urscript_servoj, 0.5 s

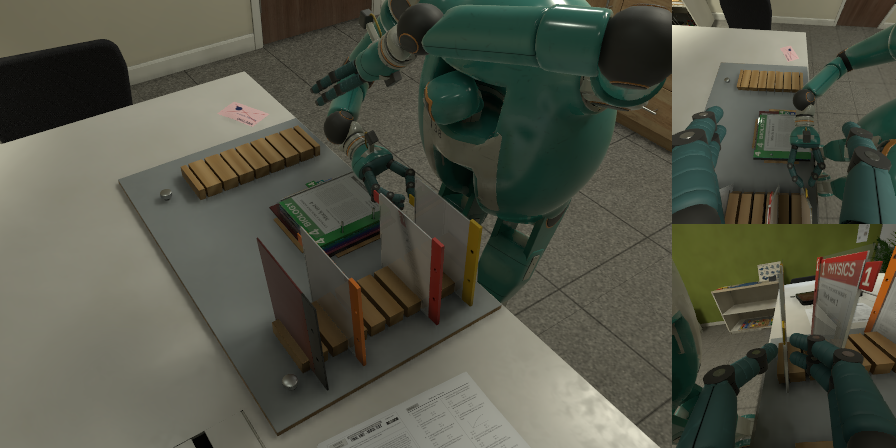R joints 4 40 -26 130 96 -45 30, 260 -15 145, 10 98 -16, 99 -12 -9, 12, tips 0 -15 146, 12 14 146, -12 14 146. L joints 131 56 -93 120 -44 31 -114, 321 -101 387, -9 -71 -70, -99 13 0, 126, tips 0 75 145, 12 -74 147, -12 -74 147. Torso joints 468. Base. Camera 983 644 947, -47 -57 -67, -77 64 0
servoj([0.0612, 0.6968, -0.4486, 2.2713, 1.6757, -0.7782, 0.5236]) # right
rq_move(230) # right
set_thumb([0.000, -0.015, 0.146]) # right
set_index([0.012, 0.014, 0.146]) # right
set_middle([-0.012, 0.014, 0.146]) # right
servoj([2.2836, 0.9757, -1.6274, 2.0940, -0.7612, 0.5481, -1.9942]) # left
rq_move(0) # left
set_thumb([0.000, 0.075, 0.145]) # left
set_index([0.012, -0.074, 0.147]) # left
set_middle([-0.012, -0.074, 0.147]) # left
set_torso([0.468])
set_base([0.000, 0.000, 0.0000])

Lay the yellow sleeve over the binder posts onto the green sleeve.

servoj([0.1241, 0.6231, -0.5420, 2.2376, 1.5481, -0.7443, 0.5990]) # right
rq_move(247) # right
set_thumb([0.000, -0.010, 0.146]) # right
set_index([0.012, 0.010, 0.146]) # right
set_middle([-0.012, 0.009, 0.146]) # right
